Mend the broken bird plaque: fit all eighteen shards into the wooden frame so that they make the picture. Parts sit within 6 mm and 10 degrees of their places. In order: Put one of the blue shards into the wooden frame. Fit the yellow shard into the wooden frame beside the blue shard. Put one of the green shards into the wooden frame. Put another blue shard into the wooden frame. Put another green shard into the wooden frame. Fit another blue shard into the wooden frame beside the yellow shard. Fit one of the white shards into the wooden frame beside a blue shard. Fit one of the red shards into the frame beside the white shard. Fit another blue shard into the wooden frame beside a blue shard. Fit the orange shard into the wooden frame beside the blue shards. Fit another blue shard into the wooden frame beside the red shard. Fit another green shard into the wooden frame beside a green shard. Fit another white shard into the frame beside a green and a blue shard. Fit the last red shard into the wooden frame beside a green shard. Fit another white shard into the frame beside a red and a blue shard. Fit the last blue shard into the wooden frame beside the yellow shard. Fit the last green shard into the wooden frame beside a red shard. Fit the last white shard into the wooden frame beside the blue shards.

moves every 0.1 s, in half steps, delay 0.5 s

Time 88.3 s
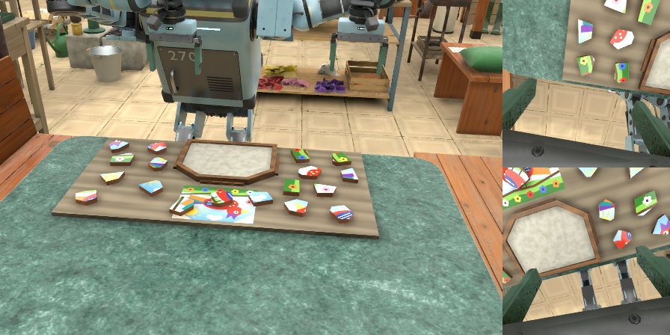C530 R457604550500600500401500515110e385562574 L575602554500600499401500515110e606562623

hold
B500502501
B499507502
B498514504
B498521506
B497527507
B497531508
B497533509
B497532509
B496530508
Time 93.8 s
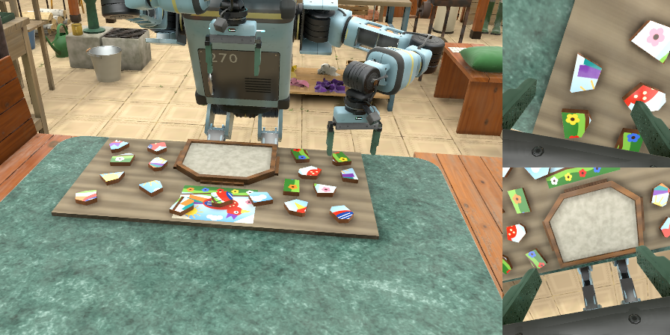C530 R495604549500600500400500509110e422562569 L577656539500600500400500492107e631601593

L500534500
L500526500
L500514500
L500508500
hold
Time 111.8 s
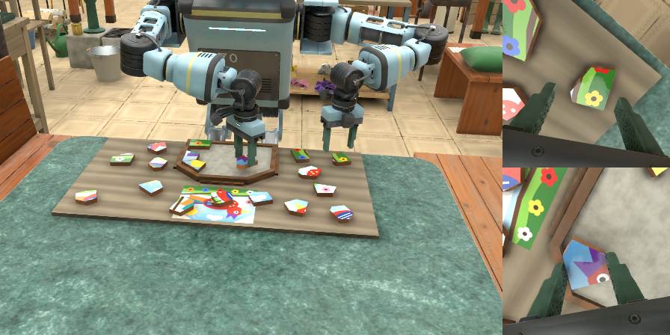C530 R504663538500600501437500578045e433597563 L573664562500600500594500533069e637596604

R498516499 L497522500
R500520500 L500528500
R500518500 L500528500
R500516500 L500522500
R500514500 L500516500
R500512500 L500512500
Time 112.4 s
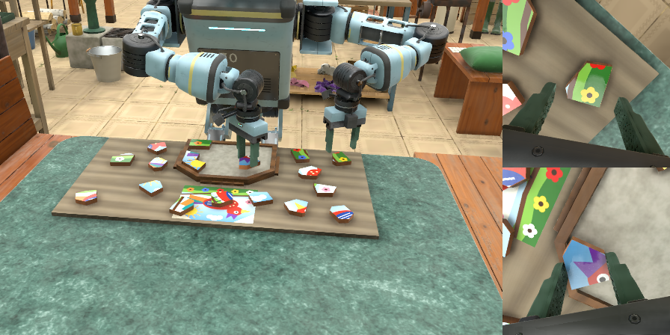C530 R505664538500600500438500578045e433598563 L574665562500600499594500534065e637597603

R500508500 L500506500
L500502500
hold
hold
R500500500500500500526 L500500500500500500460
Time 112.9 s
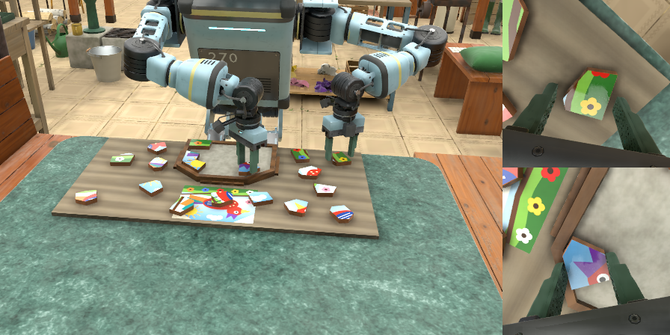C530 R505669538500600500438500578045e434601564 L574671562501600499594500534065e636598603

L500500500500500500460
L500500500500500500460
L500500500500500500490
R500494500 L500490500500500500490
R500484500 L500474500500500500490
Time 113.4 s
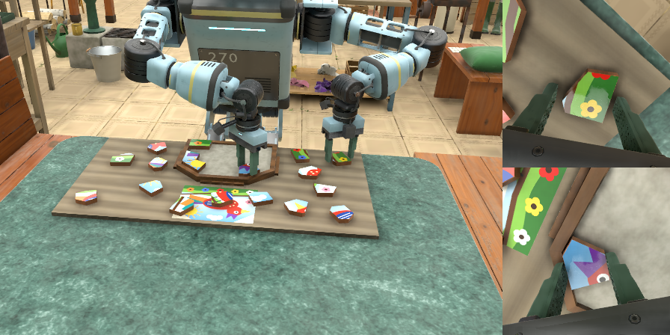C530 R505670538500600500438500578051e434601564 L574672562501600499594500534059e636598603

R494478500 L494464500500498500500
R485478503500502500500 L485464503500492500500
R469482505500506500500 L466470503500484500500
R451488508500508500500e452486501 L445478506500476500500
R427494511502512501500e429486505 L421488509500466500500
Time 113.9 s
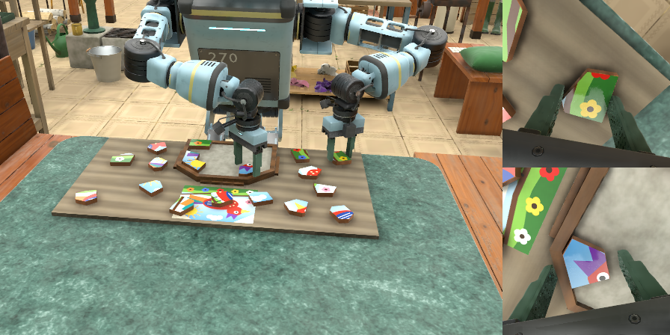C530 R505668538500600500438500578071e433600564 L574669562500600499594500534051e637598603

R408500515502514501500e412492514 L400496512500454500500e445514411
R398502518500516500500e402496522 L389498513502448501500
R395502518500518500500e399494529 L385498514502448501500
R395502518502518501500e405496534 L386500516502448501500
R395502518502518501500e407496541 L385500514500446500500
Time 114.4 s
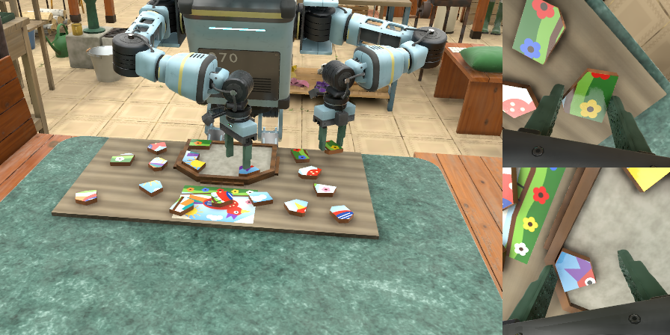C530 R494664540500600500443500582071e422597564 L562662563500600499586500551051e632599594

R395502518500516500500e413494546 L386500513500446500500
R395502518500516500500 L385498514500446500500
R406502514500516500500 L396498514502452501500
R423502513502514501500 L416500512502460501500
R444500510502510501500 L437500509500470500500
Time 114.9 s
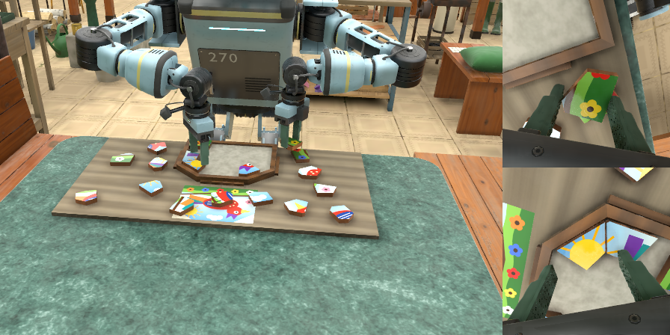C530 R465665545500600500457500590071e395596573 L531662568500600500552500586051e607605568

R464500506 L459500504499480502500
R479500503500502500500 L479500503499490502500
hold
hold
hold
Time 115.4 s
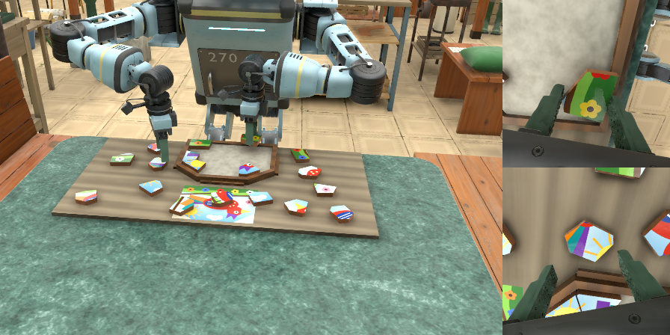C530 R442665549500600500470500595071e377595587 L505662571500600500513500599051e580611557

hold
R501510498499500502500 L500506500500498500500
R501520498 L500514500
R501528498e508506494 L500518500500498500500
R500526500500502500500 L500518500
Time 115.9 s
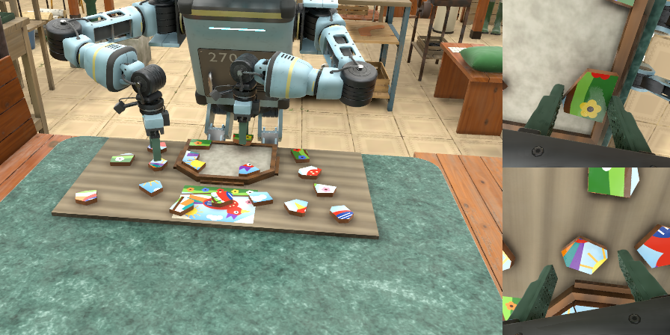C530 R439665550500600500470500596071e375595588 L502662572500600500509500600051e578612557

R500522500 L500518500
R502518501 L500516500
R500510500 L500512500
R500506500 L500508500
hold
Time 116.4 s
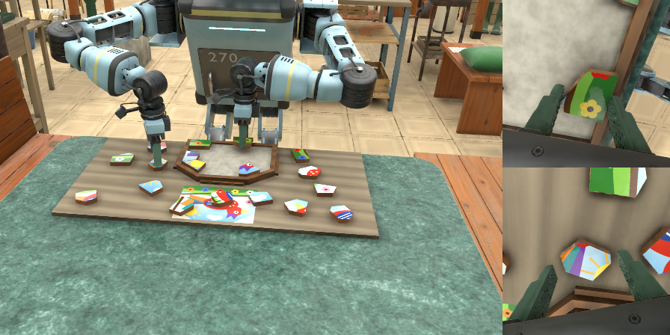C530 R440670549499600500471500596071e376597588 L502666572500600500507500600051e578614558

hold
hold
R500500500500500500460 L500500500500500500510
R500500500500500500460
R500500500500500500460
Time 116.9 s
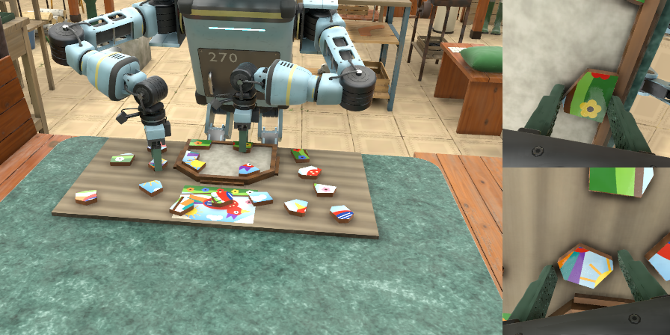C530 R440673550499600500471500596071e376598587 L502669572500600500507500600051e578615558

R500500500500500500460
R500500500500500500490
R500500500500500500490
R500490500500500500490 L500494500
R500476500 L500484500
R500466500500496500500 L500478497
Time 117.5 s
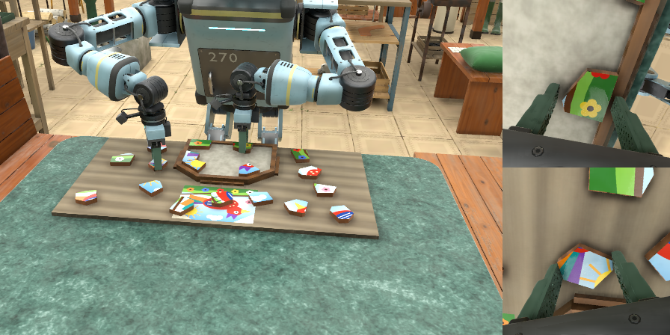C530 R440673550499600500471500596058e376598587 L502669572500600500507500600061e578615558

R504462501500488500500 L501478493500498500500
R510468501500474500500 L504482483500496500500
R516478500500458500500 L506488471500494500500
R524488502500442500500e516488485 L508496460500494500500e513484498
R529496504500424500500e523488480 L510500448500492500500
R531500503500414500500 L511500441500490500500
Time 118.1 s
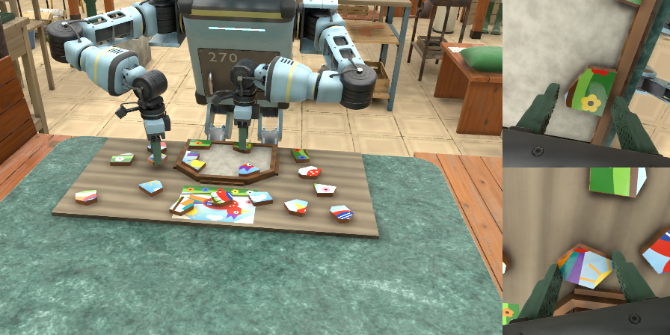C530 R440667550499600500467500595058e375595588 L502665571500600500507500600061e578613557

R534500503500410500500 L511500438500488500500
R533500505500410500500 L511502441500488500500
R533500505500412500500e524496481 L511500441500490500500
R533500505500412500500e524492481 L511500441500490500500
R533498502500412500500e524490481 L512502439499490502500
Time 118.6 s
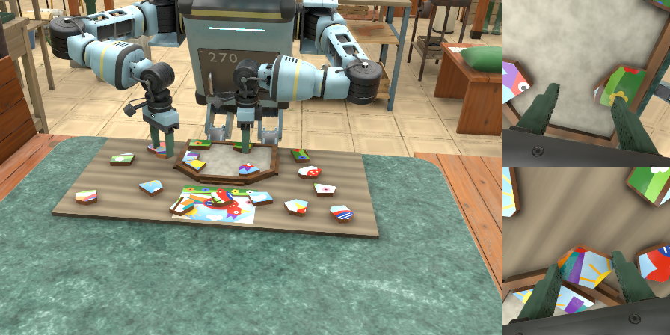C530 R447663550499600500419500559058e379593584 L504663559500600500500500600061e582610557

R531500503500410500500e526496482 L512502439497490500500
R533500505500412500500e524500484 L511500441498490499500
R533500505500412500500e528496482 L511500441500490500500
R533500505500412500500e531496482 L510502443500490500500
R534498503500412500500e530498484 L511500441500488500500
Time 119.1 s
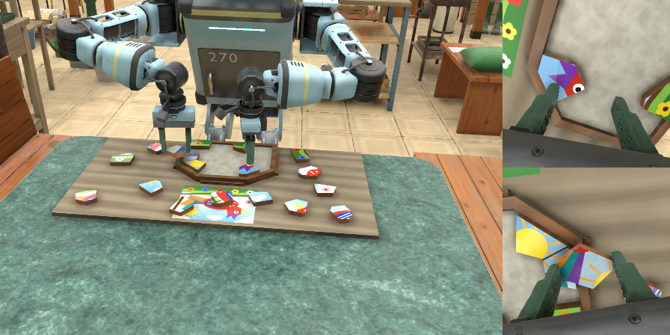C530 R456663551500600500402500478058e386592578 L508663542499600500489500599061e583609558

R534500503500410500500e530496484 L511500441500488500500
R531500503500410500500e529496485 L512502439497490500500
R531498503500412500500e527498487 L511500441497490500500
R531500503500418500500e526498488 L510500445500490500500
R526502504500432500500e525498490 L509502455500492500500
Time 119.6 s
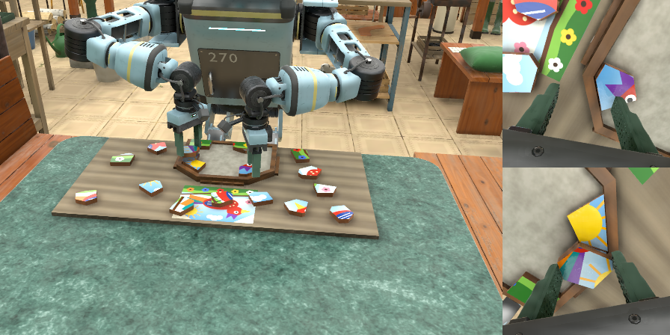C530 R465663552500600500451499413058e394591574 L510663526500600501479499598061e581607557

R519500503500450500500 L506500468498494499500
R511498502500468500500 L503500479
R506498500500484500500 L502500489
R501500498500494500500 L501500496
hold
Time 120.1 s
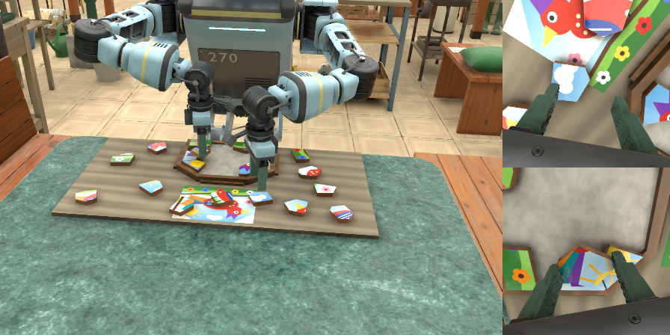C530 R474664553500600500527500404058e401590570 L513664511499600500470499595061e576606555

hold
hold
R500508500 L500510500
R500514500 L500522500
R500518500 L499528502
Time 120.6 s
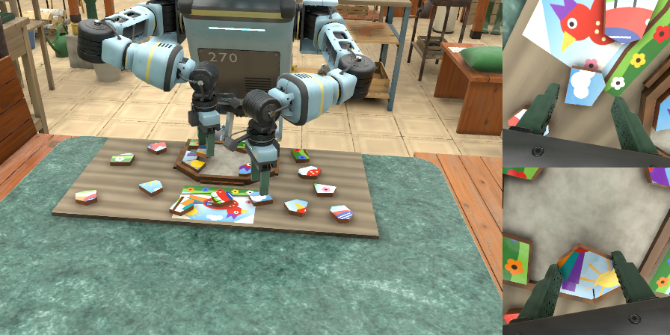C530 R475663553500600500542500409058e403590569 L514664508500600500469500595061e575606555

R500518500 L500526500
R500516500 L502524501
R500514500 L502518501
R500512500 L500510500
R500508500 L500506500
hold
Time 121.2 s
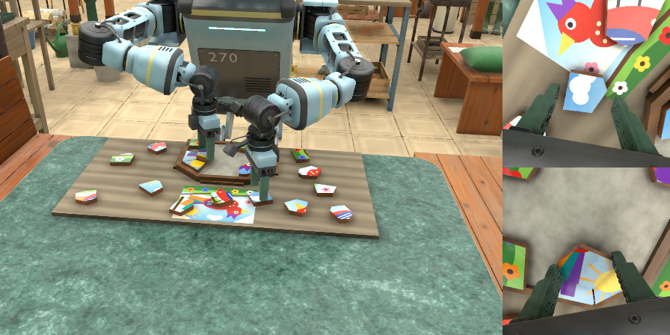C530 R475667553499600500542500409058e403593569 L514669508500600500469500595061e574608555

hold
hold
hold
R500500500500500500510 L500500500500498500460
R500500500500500500506 L500500500499498502460
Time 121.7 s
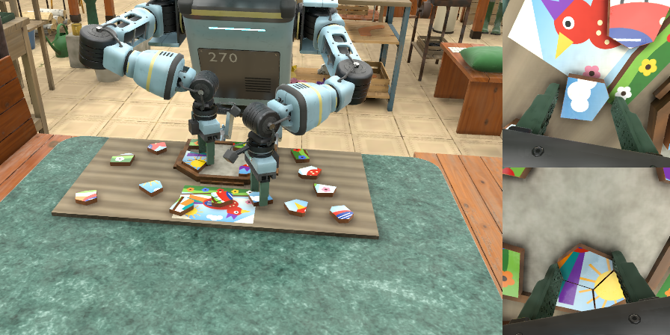C530 R475670553500600500542500409058e403594569 L514672508500600500469500595061e574610556

L500500500500500500460
L500500500500502500490
L498498499500500500490
R500490500 L500484500500500500490
R499480502 L499468502
R490476505500506500500 L496462507500504500500
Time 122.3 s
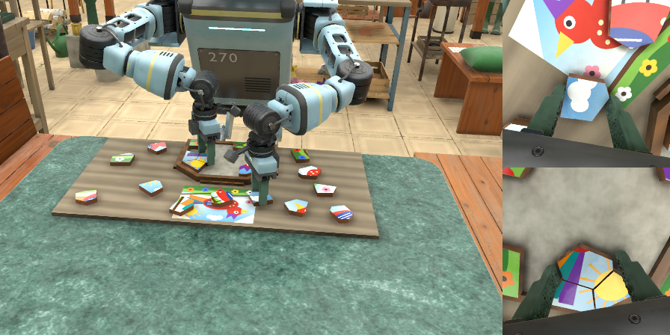C530 R475670553500600500542500409064e403594569 L514672508500600500468500595048e574610556

R478480513500516500500 L490464515500506500500
R459486523500530500500e457486519 L478474529500510500500
R440492533501542498500e440488530 L468484541501516498500
R420496544501558498500 L457492556501522498500e494492498
R403502554500570500500 L450496568502526501500
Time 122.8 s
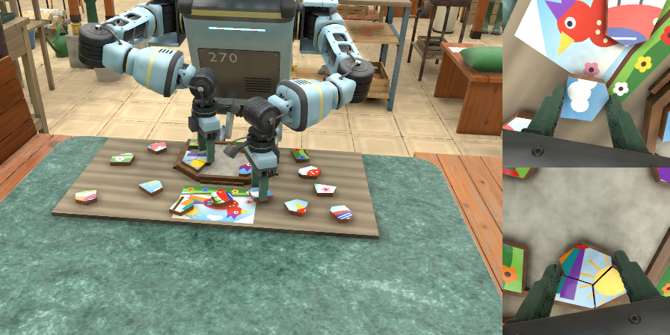C530 R475666553500600500540500408064e402592570 L514666508500600499470501595048e575608555

R399502556500574500500 L447498573502528501500
R401502554502572501500 L449500572500528500500
R414502548502562501500 L455500562500524500500
R432502539502550501500 L464500548502518501500
R454502526502534501500e464498548 L477500533503512500500
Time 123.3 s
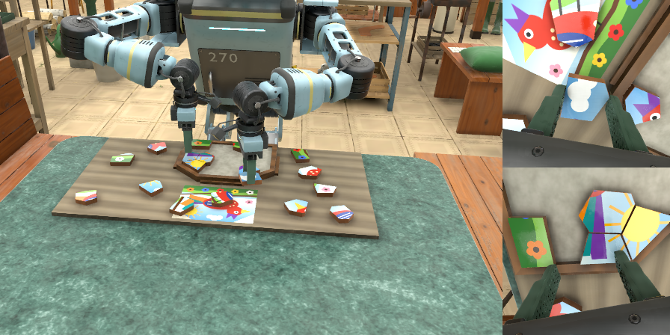C530 R456664564500600499495499400064e383591580 L504662521500600500486500599048e574606555

R473502516500520500500e478494531 L486500520501508498500
R489500506500510500500 L493500508500504500500
hold
hold
L501500498
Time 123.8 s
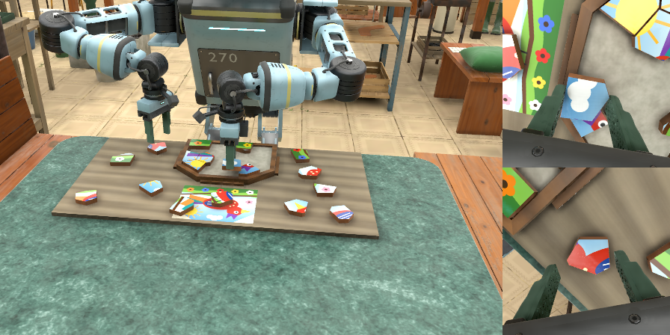C530 R435665576500600500445500416064e365592600 L493662537500600500506500600048e568608554

R498502499500500500505
R498510499 L501508498
R500520500500498500500 L503516500
R500526500 L502518501
R500526500 L500518500
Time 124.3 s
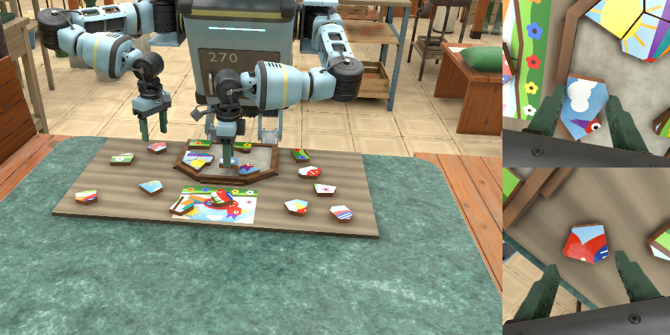C530 R434665577500600500442500419064e364591602 L493662538500600500508500600048e568608554

R500522500 L498516499
R500518500 L500514500
R500510500 L500512500
R500506500 L500508500
L500504500
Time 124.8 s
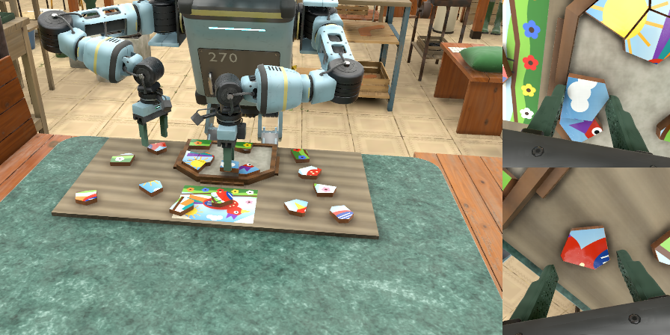C530 R434670577500600500442500418069e364594602 L493666538500600500508500600048e568610555

hold
hold
R500500500500500500460 L500500500500500500519
R500500500500500500460
R500500500500500500460
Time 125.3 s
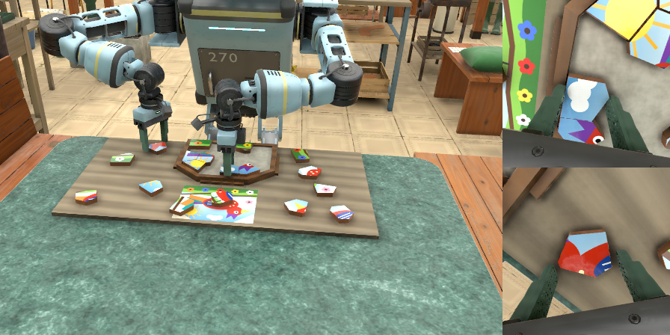C530 R434673576500600500442500418069e365596601 L493669537500600500508500600048e568611555

R500500500500500500490
R500496500500500500490 L500498500
R500484500500500500490 L500490500
R501468498 L501480498
R510464498500506500500 L507476495
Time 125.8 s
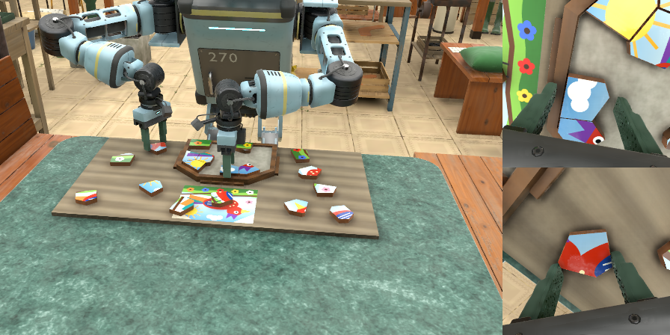C530 R434673576500600500442500418056e365596601 L493669537500600500508500600067e568611555

R522466493500512500500 L513478488500502500500
R540474484500520500500 L528484474500506500500
R561484476500532500500e548492438 L543492463500508500500
R583492468502544501500e569498420 L557498452500510500500e540486503
R598496463500550500500e585506417 L567500444500510500500e543484505
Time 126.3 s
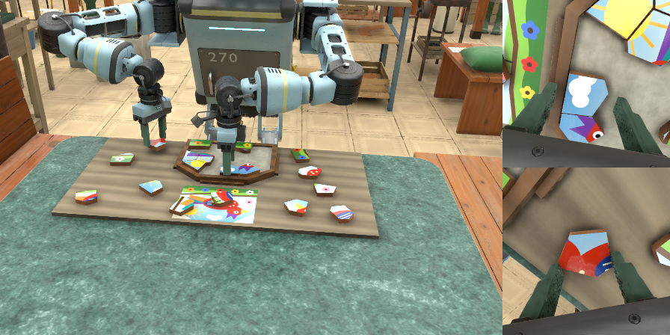C530 R435667576500600500441500420056e364593601 L493665537500600500508500600067e568609555

R604500462500552500500e592510424 L573500439500512500500
R605500461500556500500e598512432 L573502439500514500500
R605500461498556499500e601512441 L572504438497512500500
R605500461498554499500e600512451 L571504439497512500500
R605500461498554499500e600512460 L572500441500512500500
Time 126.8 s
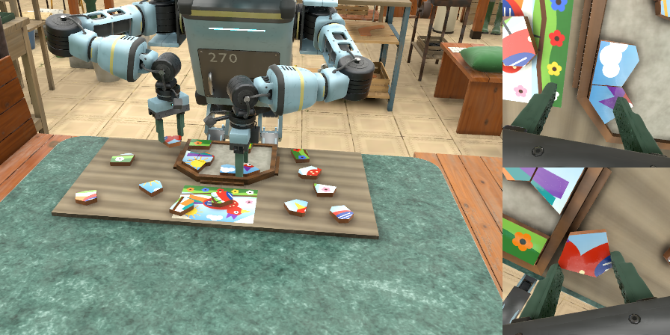C530 R453663569499600500418499443056e379592584 L506663526500600500516500599067e577606555

R602500461498554499500e598510468 L571500439500512500500
R587500467498546499500 L560502449498510499500
R570498473498538499500 L548500460498508499500
R546498484498526499500 L531500474498506499500
R528500489500514500500 L517500483500504500500
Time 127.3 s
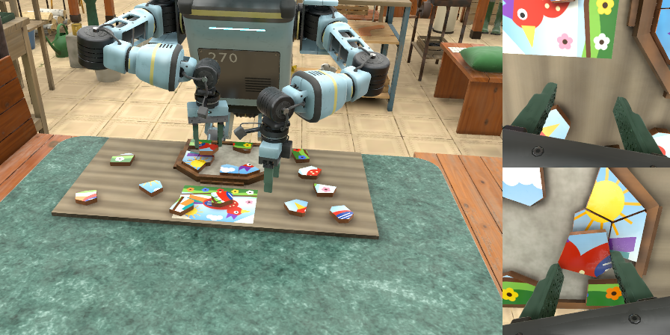C530 R482663557499600500400499493056e407596568 L526663509500600500528500596067e586604557

R511500494500506500500 L507500492
hold
hold
hold
R502508501 L500510500
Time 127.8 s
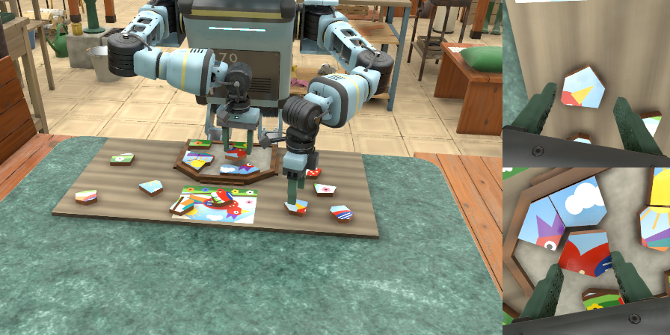C530 R499663551499600500403499523056e424598564 L537664499500600500534500594067e587603558

R502516501497500500500 L499520502
R502518501 L499526502
R500518500 L502526501
R500518500 L502524501
R500514500 L500518500
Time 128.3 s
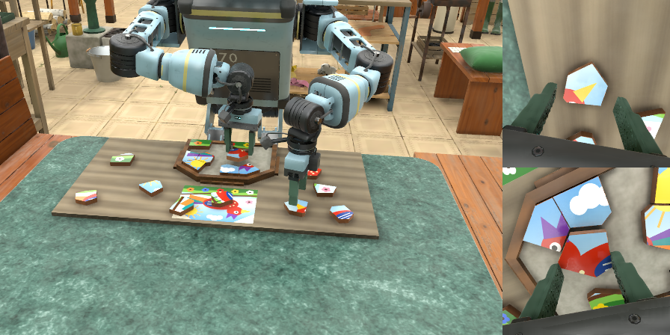C530 R499664551500600500403500524056e425598564 L538665498500600500535500594067e587604558

R500510500 L500512500
R500508500 L500506500
hold
hold
hold
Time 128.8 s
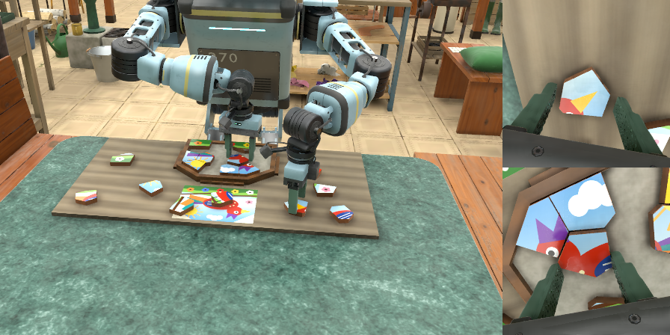C530 R500669551499600499403500524056e425601564 L538671499500600500535500594067e586607558

R500500500500502500518 L500500500500500500460
L500500500500500500460
L500500500500500500460
L500500500500500500490
L500500500500500500490
L500500500500500500490
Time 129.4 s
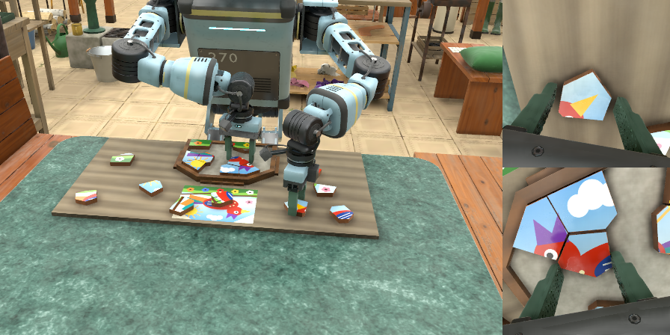C530 R500670551499600499403500525056e425602564 L538672499500600500535500594064e586607558

R500494500 L500492500
R500484500500498500500 L500476500
R497478495500496500500e497478497 L499464504500504500500
R490478487500490500500e494478498 L495462509500510500500
R481482470500478500500 L491468516500524500500
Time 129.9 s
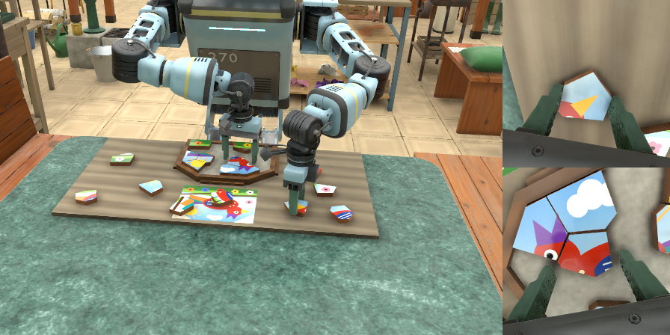C530 R500670551499600499403500525074e425602564 L538672499500600500535500594053e586607558

R469488450500464500500 L485478529500540500500e516484503
R456494428500452500500 L479488543500556500500e519488506
R447500412500440500500 L474494552500570500500e519496508
R440502401500432500500 L472500557500576500500e519498508
R439502403502430501500 L473502559500576500500
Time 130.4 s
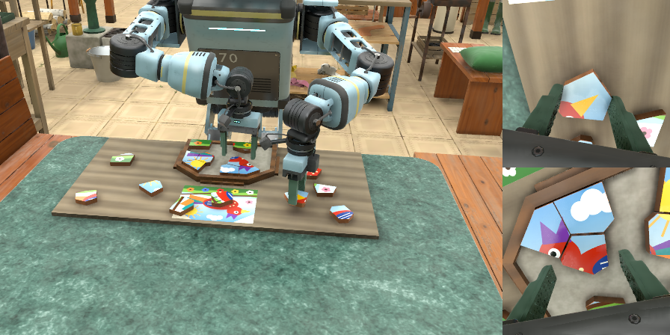C530 R498665548500600499401500516074e423598564 L537664501500600500543500590053e588604558

R440500404500430500500 L472500557500576500500
R442500405499432502500 L472498557500574500500
R444502409499436502500 L473500556500572500500
R450502417500440500500 L472500560500578500500e500496500
R459502431500450500500 L471500562500580500500e498494499
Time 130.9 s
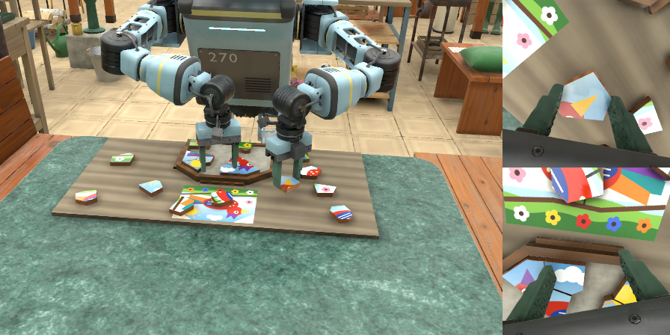C530 R482665524500600500408500461074e418597565 L530662515500600499589501546053e593602560

R472502450497464500500 L469498563500584500500e497494497
R484502470497476500500 L471500562500582500500e493498496
R492500485 L474498554500572500500e488498495
L479498543500556500500e493498496
L487500531500540500500
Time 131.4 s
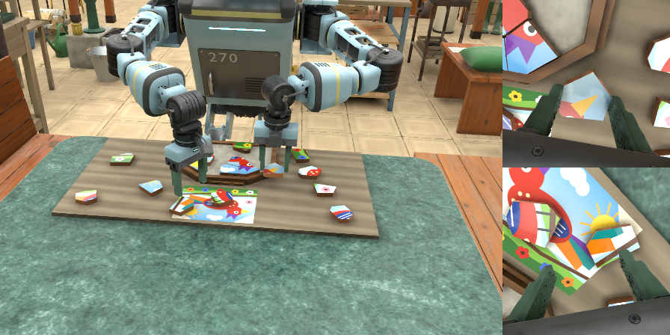C530 R467665501500600501444501417074e425598564 L522662531499600498597500474053e594602560

L492500519500524500500
L495500509500510500500
hold
hold
R500510500500498500500 L500506500500500500500
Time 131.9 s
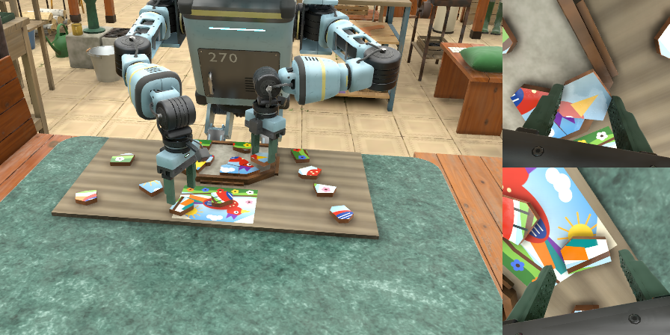C530 R465665497500600500453500412074e428599564 L516662545499600498564499423053e592601559

R499520502502498501500 L498514499
R499528502 L498520499
R500528500 L501518498
R500524500 L500518500
R500518500 L500516500
R500512500 L500512500
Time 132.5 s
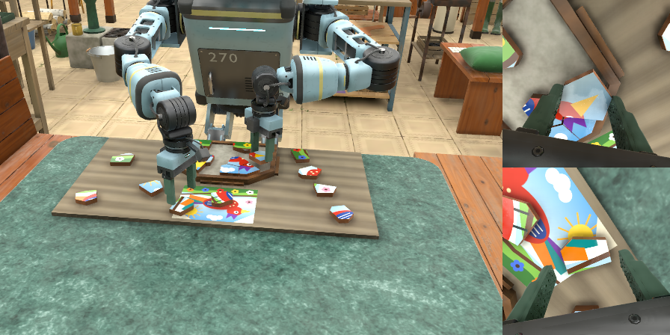C530 R465666497500600500453500411074e428600564 L515663546499600498560499420053e592602559

R500506500 L500506500
hold
hold
L500500500
hold
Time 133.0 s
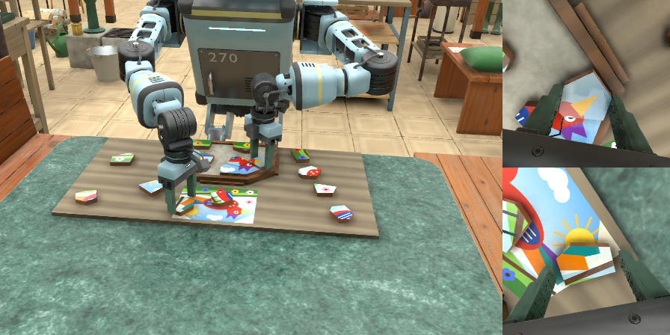C530 R465673497499600501453500412074e430603564 L515668546499600498560499420053e591605560

R500500500500500500460 L500500500500500500516
R500500500500500500460
R500500500500500500460
R500500500500500500490
R500496500500500500490
R500484500500500500490 L500490500
R500468500 L501480498
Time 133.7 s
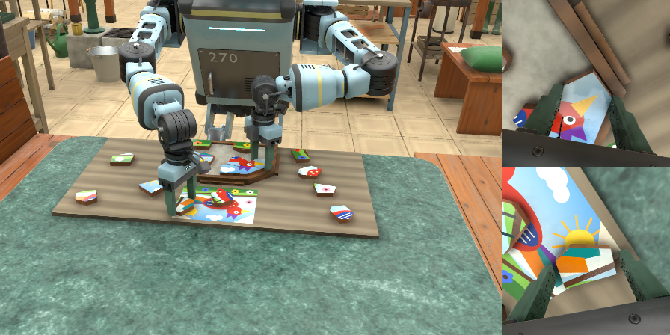C530 R465673497499600501453500411063e430604564 L515669546499600498560499420063e591605560

R499462507500502500500e481472497 L505478494500492500500
R500466516500508500500 L511480491500484500500
R501474527500514500500 L520486480500468500500
R502484541501520498500 L530492468500454500500
R501492557501528498500 L541496456502438501500
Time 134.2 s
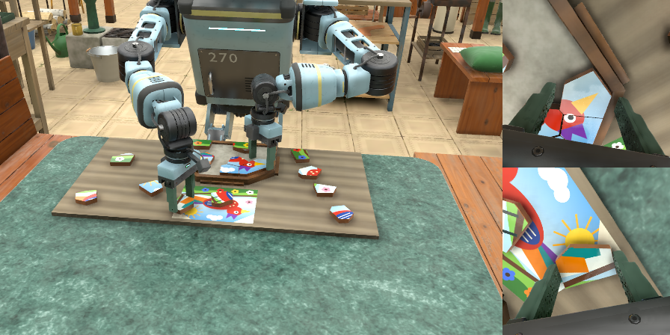C530 R465670497499600500454500411061e429602564 L515667545499600498560499420069e592604559

R501498569501534498500 L550500448502424501500e528496513
R501500572500538500500 L553502445500418500500e526494512
R502500571502538501500e454490513 L553500445500420500500
R502500571503536500500e460490513 L553500445500420500500
R501498572501536498500 L554502443500418500500
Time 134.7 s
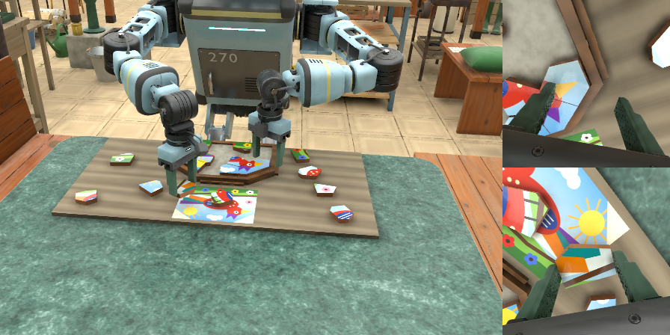C530 R465664506500600500440500420061e417597565 L522663538499600498585500447069e596603561

R500502574503538500500 L553504445502418501500
R501500572502538501500 L551500444500420500500
R502500571500536500500 L553500445500420500500
R502500571500536500500e474496512 L553500445500420500500
R502500571503536500500e482494508 L554502446501420498500
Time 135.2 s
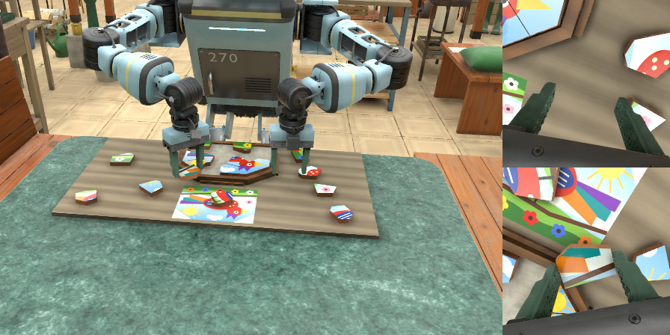C530 R466663526500600500416500446061e403595569 L537663523500600498597501523069e602602564

R502498571503538500500 L553502445500418500500
R500500571500538500500 L550502445500418500500e488494492
R501500569500536500500 L550500445500420500500
R502500559500530500500 L542498454498434499500
R501500548502526501500 L536502465500446497500
